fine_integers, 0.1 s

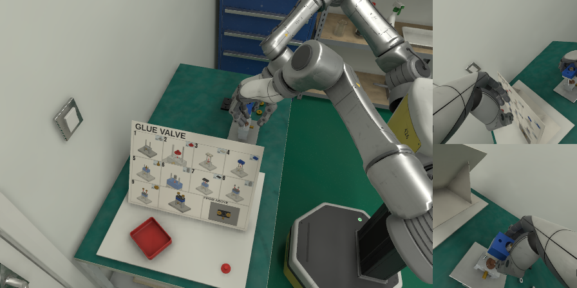R 609 -136 161, 0 9 -100, 100 -1 0, 37, tips 14 23 134, 25 76 135, 7 77 135, -12 76 131. L 563 173 413, -1 1 -100, -98 20 1, 24, tips 15 -31 134, 25 -70 135, 6 -72 135, -11 -72 131. Base. Camera 537 730 963, 13 -63 -77, -97 -23 2
60894,-13573,16070,-21839,-21705,-964,3676,1410,2329,13394,2507,7600,13532,654,7651,13494,-1152,7644,13144,56319,17254,41328,19882,-24315,-203,2383,1537,-3090,13367,2473,-7012,13486,634,-7173,13459,-1120,-7151,13130,0,0,0

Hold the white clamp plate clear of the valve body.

60873,-14276,18477,-21823,-21721,-948,2181,1609,4718,12787,2392,6354,13244,636,7009,13310,-1148,7333,13053,57086,11582,41334,19248,-24839,-22,1917,1537,-3590,13267,2473,-6712,13486,635,-7021,13443,-1124,-7184,13132,2,-4,-2
